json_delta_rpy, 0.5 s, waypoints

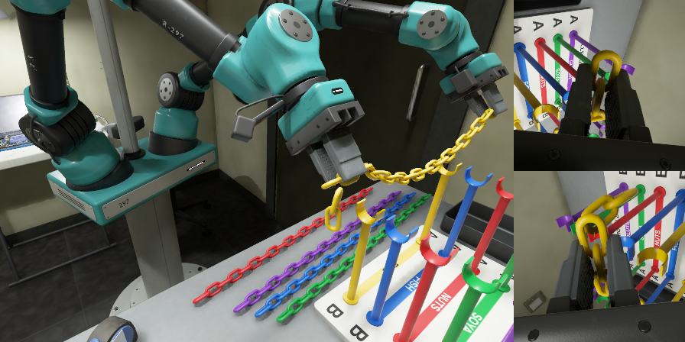R 774 -190 1095, 66 -23 -71, -67 23 -70, 15. L 922 231 1093, 66 -23 -72, 68 -24 70, 15. Camera 872 -516 1272, -51 72 -48, 82 58 0

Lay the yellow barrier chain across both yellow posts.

{"right": {"position": {"x": -0.9, "y": -4.1, "z": -67.3}, "rotation": {"roll": 1.5, "pitch": 2.7, "yaw": 0.4}, "grip": 0.00}, "left": {"position": {"x": -2.5, "y": 2.4, "z": -72.0}, "rotation": {"roll": 0.2, "pitch": 3.1, "yaw": 0.5}, "grip": 0.00}}
